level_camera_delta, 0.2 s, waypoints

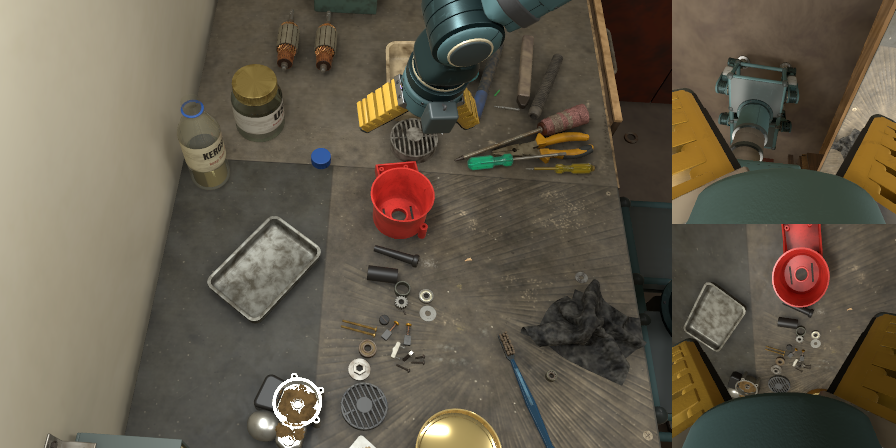R 101 656 513, -12 98 15, 99 10 12, 87. L 650 612 -1, 0 100 0, -100 0 7, 87. Camera 921, 0 87 49, 100 0 0

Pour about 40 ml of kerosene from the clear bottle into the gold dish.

R459513511512488508500 L500500500500500500501
